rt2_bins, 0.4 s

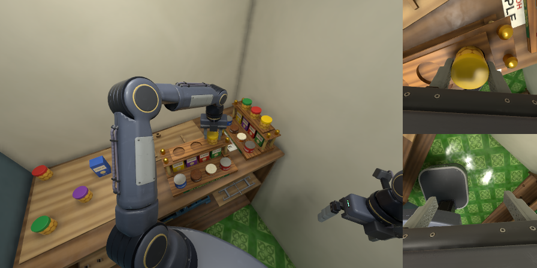R 310 -288 233, 0 0 -100, 0 -100 0, 110. L 540 181 168, 0 0 -100, 34 -94 0, 53. Base. Head 23 46. Camera 46 31 726, 63 27 -73, 39 -92 0

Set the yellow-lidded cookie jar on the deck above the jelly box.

0 128 128 128 128 128 128 0 128 128 127 128 129 128 109 128 128 128 128 128
